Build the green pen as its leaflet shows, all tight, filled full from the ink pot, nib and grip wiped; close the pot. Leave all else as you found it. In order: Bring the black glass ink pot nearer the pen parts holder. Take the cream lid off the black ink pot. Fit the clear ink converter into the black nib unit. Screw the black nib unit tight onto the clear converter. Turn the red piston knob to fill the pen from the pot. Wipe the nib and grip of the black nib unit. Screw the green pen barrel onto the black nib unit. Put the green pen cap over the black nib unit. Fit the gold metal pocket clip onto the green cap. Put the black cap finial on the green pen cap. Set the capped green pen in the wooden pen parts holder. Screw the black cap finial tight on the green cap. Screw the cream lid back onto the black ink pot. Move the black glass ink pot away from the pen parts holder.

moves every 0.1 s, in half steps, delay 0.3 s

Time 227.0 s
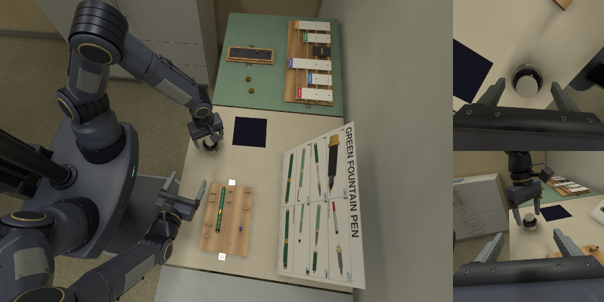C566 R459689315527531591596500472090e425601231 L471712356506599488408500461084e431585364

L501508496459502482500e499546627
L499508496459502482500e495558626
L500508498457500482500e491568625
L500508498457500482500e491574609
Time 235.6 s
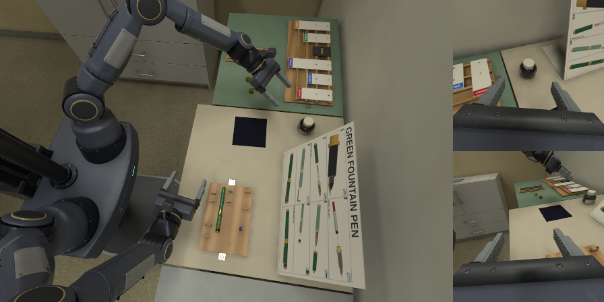C566 R459689315527531591596500472090e425601231 L540689391569558456446500416084e438606406

done
